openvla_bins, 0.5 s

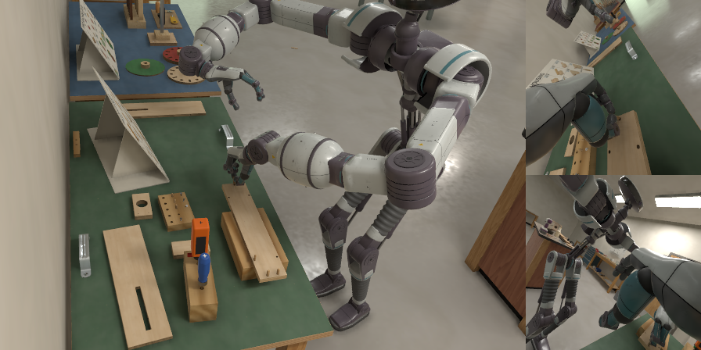R -56 -274 1781, 49 81 32, 78 -25 -58, 96, tips 21 0 153, 29 117 155, 6 117 154. L -100 16 1626, -30 77 55, 51 62 -60, 0, tips 24 -46 133, 27 -69 135, 9 -55 79. Base. Camera 1888, 13 -79 -60

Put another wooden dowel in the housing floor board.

128 128 128 128 128 128 208 128 128 128 128 128 128 128 128 128 128 128 128 125 123 133 0 128 128 128 128 128 128 128 128 128 128 128 128
